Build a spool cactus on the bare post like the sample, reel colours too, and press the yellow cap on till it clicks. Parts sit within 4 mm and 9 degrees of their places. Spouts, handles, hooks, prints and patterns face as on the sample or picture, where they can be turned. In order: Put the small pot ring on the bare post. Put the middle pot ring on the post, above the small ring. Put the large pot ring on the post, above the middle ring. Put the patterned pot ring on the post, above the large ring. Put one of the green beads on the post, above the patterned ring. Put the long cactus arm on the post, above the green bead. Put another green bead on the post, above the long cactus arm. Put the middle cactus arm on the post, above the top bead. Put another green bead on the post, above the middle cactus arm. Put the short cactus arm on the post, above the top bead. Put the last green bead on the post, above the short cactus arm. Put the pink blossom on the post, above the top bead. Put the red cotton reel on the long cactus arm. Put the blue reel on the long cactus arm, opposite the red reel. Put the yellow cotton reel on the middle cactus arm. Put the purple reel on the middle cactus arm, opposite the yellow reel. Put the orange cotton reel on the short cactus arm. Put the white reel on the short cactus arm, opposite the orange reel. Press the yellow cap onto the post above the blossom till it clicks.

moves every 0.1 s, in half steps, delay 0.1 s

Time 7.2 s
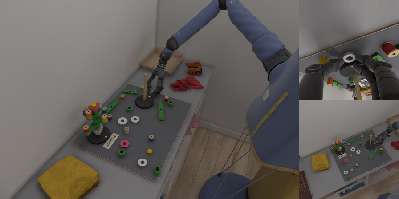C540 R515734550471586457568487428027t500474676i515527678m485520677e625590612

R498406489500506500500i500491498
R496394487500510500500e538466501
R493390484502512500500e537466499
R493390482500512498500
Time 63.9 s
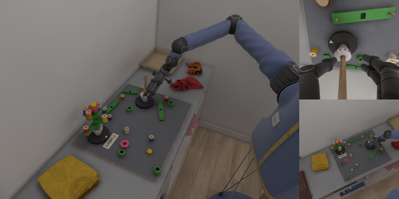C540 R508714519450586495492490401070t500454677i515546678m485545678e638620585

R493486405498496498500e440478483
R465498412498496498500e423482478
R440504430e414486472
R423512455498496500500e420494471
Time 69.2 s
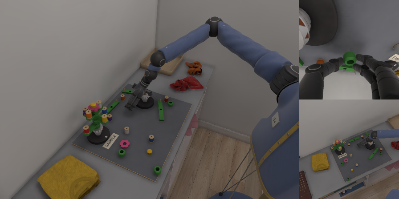C540 R477729506450586491497488401028t500474676i515528678m485521676e605622573

R508398499e518462503
R511396504e525464507
R517396509e529466507
R524398515e533468508
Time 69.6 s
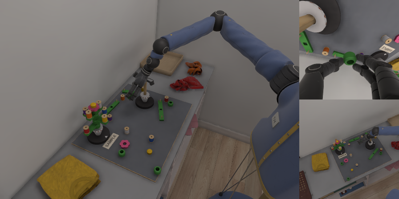C540 R479708507450586491497488401028t500474676i515528678m485521676e610613574

R527398521e541470512
R530400524e543476512
R536406527e546480513
R541412532e550482513
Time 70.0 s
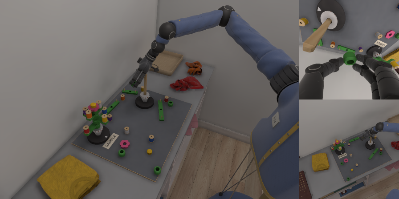C540 R485687513450586491497488401028t500474676i515528678m485521676e619606577

R549424542
R556444549
R556472551
R547496543
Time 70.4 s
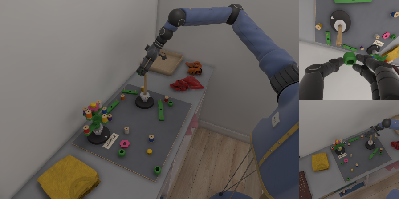C540 R496673522450586491497488401028t500474676i515528678m485521676e632604581

R529508528
R514512513
R506510503
R504504499
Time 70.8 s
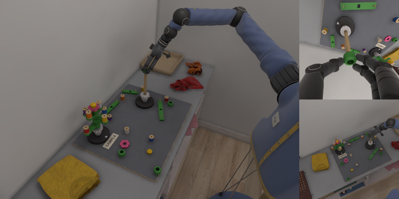C540 R501675528450586491497488401028t500474676i515528678m485521676e640608583

hold
hold
hold
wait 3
R500502498496500499500
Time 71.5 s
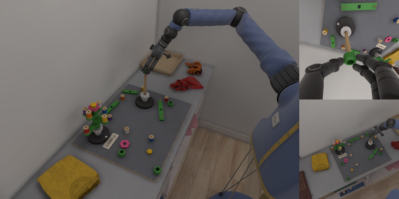C540 R501676528450586491497488401028t500474676i515528678m485521676e640609584

R500506500492500499500
R500508500
R500508500
R502508498
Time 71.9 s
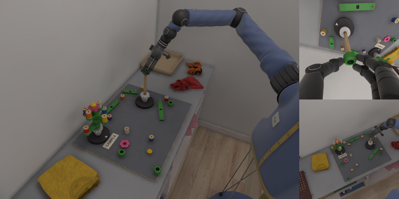C540 R501678529451586488497484401028t500474676i515528678m485521676e641610584

R503510496e504500501
R503518496
R502526498i500490497
R502544498
